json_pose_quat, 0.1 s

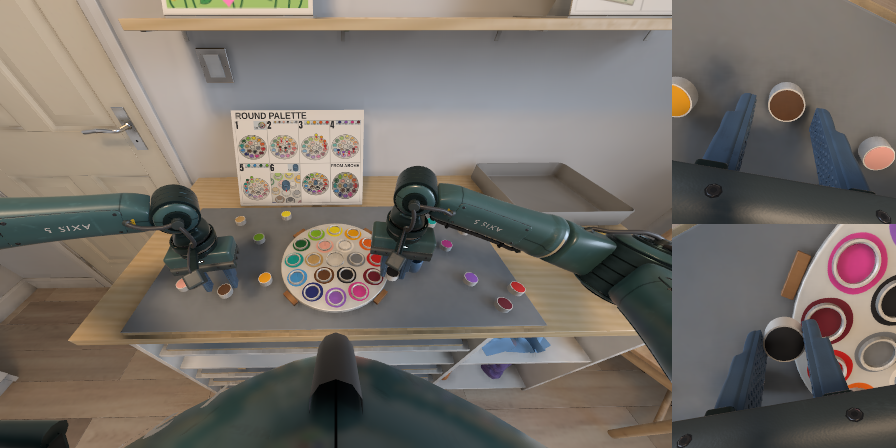R 397 -123 898, -1 0 -100, 17 99 0, 28. L 381 251 877, -1 1 -100, -18 98 1, 43. Base. Head 0 43. Camera 112 0 1307, 73 0 -68, 0 -100 0
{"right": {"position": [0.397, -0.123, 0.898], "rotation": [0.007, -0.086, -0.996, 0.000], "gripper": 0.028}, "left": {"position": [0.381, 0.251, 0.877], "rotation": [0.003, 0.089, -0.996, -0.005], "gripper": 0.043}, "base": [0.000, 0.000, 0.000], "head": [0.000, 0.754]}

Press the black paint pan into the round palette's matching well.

{"right": {"position": [0.410, -0.074, 0.897], "rotation": [0.005, -0.086, -0.996, -0.003], "gripper": 0.000}, "head": [-0.003, 0.752]}
